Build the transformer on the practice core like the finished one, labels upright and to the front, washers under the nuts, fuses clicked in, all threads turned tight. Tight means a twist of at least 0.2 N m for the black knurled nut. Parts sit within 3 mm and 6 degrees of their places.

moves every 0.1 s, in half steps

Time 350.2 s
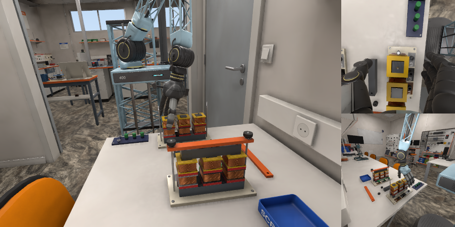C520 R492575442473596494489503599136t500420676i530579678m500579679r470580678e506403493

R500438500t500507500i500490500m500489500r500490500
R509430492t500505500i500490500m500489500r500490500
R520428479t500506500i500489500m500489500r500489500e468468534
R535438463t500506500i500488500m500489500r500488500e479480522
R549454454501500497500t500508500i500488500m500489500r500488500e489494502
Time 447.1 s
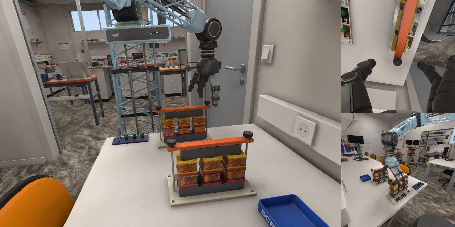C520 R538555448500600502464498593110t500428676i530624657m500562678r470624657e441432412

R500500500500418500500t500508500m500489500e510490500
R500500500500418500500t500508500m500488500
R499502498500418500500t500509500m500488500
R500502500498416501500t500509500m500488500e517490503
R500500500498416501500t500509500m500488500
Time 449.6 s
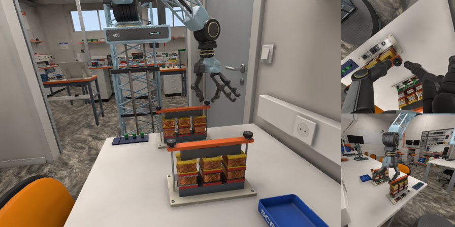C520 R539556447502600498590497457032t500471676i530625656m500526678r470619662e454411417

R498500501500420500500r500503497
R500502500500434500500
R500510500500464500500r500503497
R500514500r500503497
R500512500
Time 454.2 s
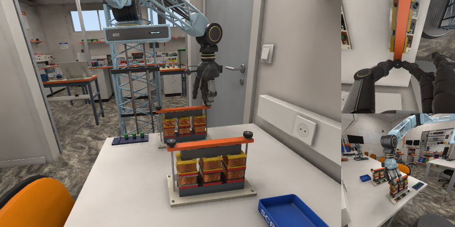C520 R538559448500600503490497599018t500477675i530595677m500518677r470600674e444431413

R498500501500584500500e490514500
R498500501500582500500
R500498500500582500500e490516500
R500498500500578500500
R498498501500554500500
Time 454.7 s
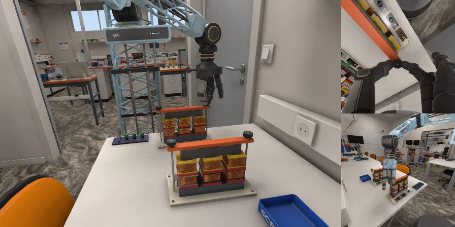C520 R539559447502600502561497579018t500477675i530595677m500518677r470600674e441435412

R498500501500522500500
hold
hold
R498498501500498500500t500510497m500487496r500499500
R498498501500492500500t500504499m500494499
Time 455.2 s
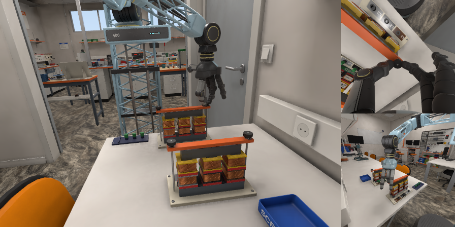C520 R539559447502600502568497573019t500477675i530595677m500519678r470599675e441435412

R498498501500476500500t500499500m500499500r500501500e500500500
R498500501500460500500m500500499r500501500
R498500501500440500500m500500499
R498498501500426500500t500499499m500501499
R500498500498420501500t500498500m500502500e513486501
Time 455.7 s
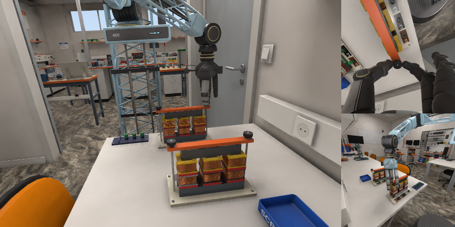C520 R538559448501600503525497597023t500474675i530595677m500521678r470600674e442433412

R502498499500418500500t500497500m500503500
R500500500500418500500t500497500
R499498498500416500500t500498500i500507496m500503500r500506497
R500498500500416500500i500517491m500503500r500513492e514488503
R500498500500416500500i500517490r500512492
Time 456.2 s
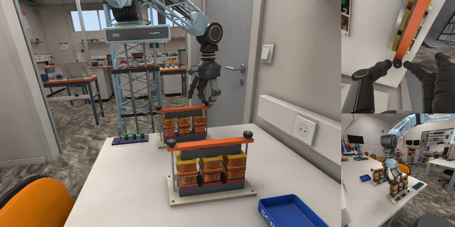C520 R538559448499600502450497587030t500472675i530606671m500525678r470609670e446429413

R499500498500416500500i500516489r500515488
R499498498500416500500i500508493r500514489e511490502
R500498500500418500500i500509493
R500500500500416500500r500508493
R498500501500414500500r500505496
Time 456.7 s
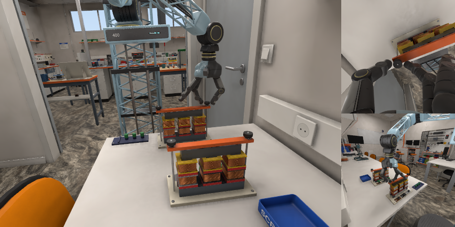C520 R538559447497600501404497526031t500472675i530616665m500526678r470622659e449426414

R500498500499414498500e509490503
R500498500499414498500i500505496
R499500498500414500500i500505496r500501499
R500500500500414500500i500505496e509490503
R500500500500414500500i500505495
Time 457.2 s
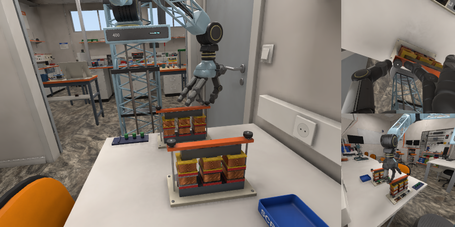C520 R538558447498600498414498449031t500472675i530621660m500526678r470624657e451422414

R499500498500412500500i500504496e504492502
R500498500500414500500i500504496
R501498502500416500500
R500500500500416500500e504488502
R500500500500416500500
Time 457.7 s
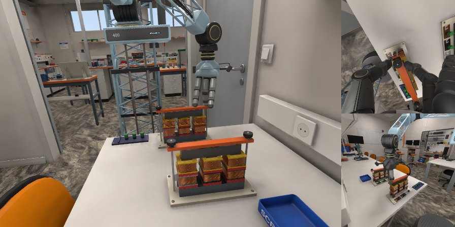C520 R538558447500600497476497403031t500472675i530621660m500526678r470624657e453419415

R500500500500416500500
R500500500500416500500i500505496e501490502
R500500500500418500500
R500500500500418500500
R500498500500418500500i500501499e502490503
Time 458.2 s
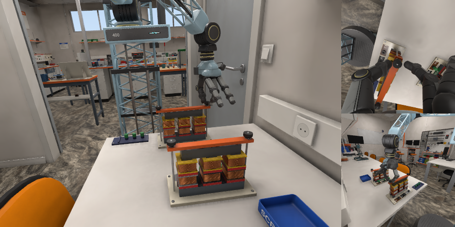C520 R538558447502600497551497414031t500472675i530625656m500526678r470624657e454416416

R500498500500418500500
R500500500500418500500
R500500500500420500500e504490502
R500500500500420500500
R500498500500420500500e501494502
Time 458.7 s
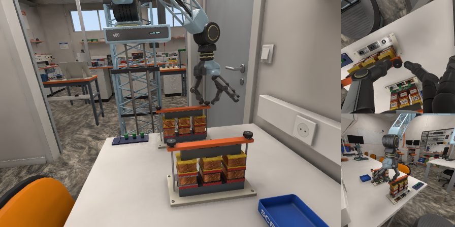C520 R539558447503600499596497472031t500472675i530625656m500526678r470624657e455413417

R500500500500434500500
R500500500500466500500
hold
R498500501500500500500
hold
Rt500502500m500498500
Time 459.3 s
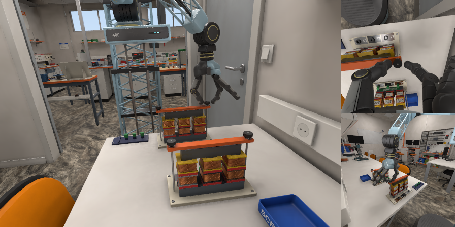C520 R539558447503600500600497494031t500472675i530625656m500526678r470624657e455413417

R500502500500504500500t500506500m500494500
R500502500500506500500t500509500m500491500
R500502500500506500500t500511500m500490500
R498502501500512500500t500501500i500499501m500497499r500499501
R500502500500528500500t500504497i500495504m500492496r500494505
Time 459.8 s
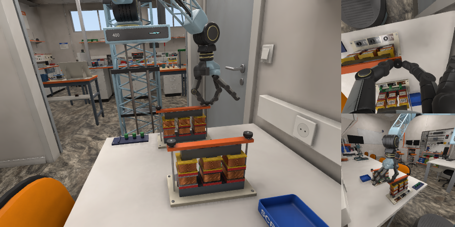C520 R538559447503600499599497486020t500477676i530625657m500520678r470624657e455413417

R500502500500548500500t500508496i500493506m500486493r500493506e499510498
R500502500500566500500t500509496i500493506m500485494r500492506
R500500500500578500500t500511496i500492506m500485494r500492506e495512496
R500500500500580500500i500492506r500492506
R500500500500580500500i500492506r500492505
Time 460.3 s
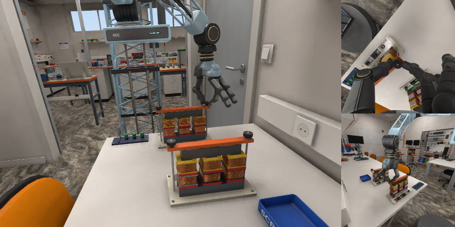C520 R538559447502600498570497429018t500477675i530613666m500519677r470612667e455415416

R500498500500580500500i500492505r500492505e492512496
R500500500500582500500i500492505r500492505
R500500500500584500500i500492505r500492505
R500500500500584500500i500492505r500492505e496510498
R500500500500582500500
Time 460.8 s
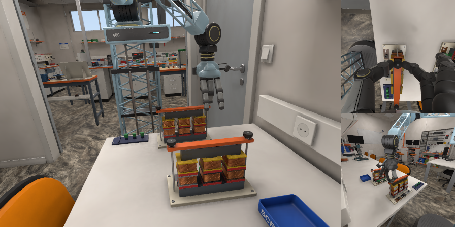C520 R538559447500600498502498400018t500477675i530602674m500519677r470600674e454418415

R499498498500582500500e489514495
R500500500500584500500
R500500500500586500500
R500500500500586500500e493514497
R500500500500586500500
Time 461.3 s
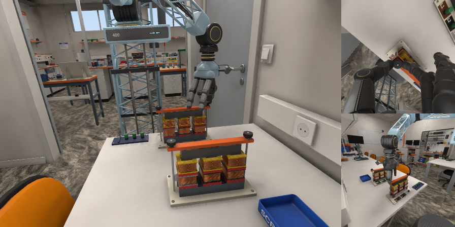C520 R538559447498600498431498428018t500477675i530599675m500519677r470598675e452422414

R500498500500586500500e491516497
R500500500498586501500
R500500500500586500500
R500500500500588500500e488514496
R497498499500588500500
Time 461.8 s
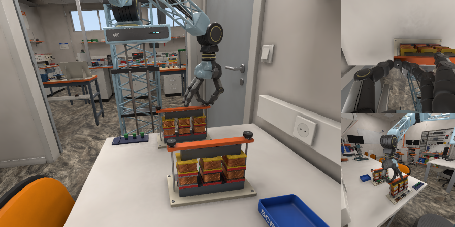C520 R538559447498600500400498500018t500477675i530599675m500518677r470598675e450425414

R499498498500586500500e489516498
R500500500500586500500
R498500501500586500500e489514498
R498500501500584500500
R500500500500584500500e486514497
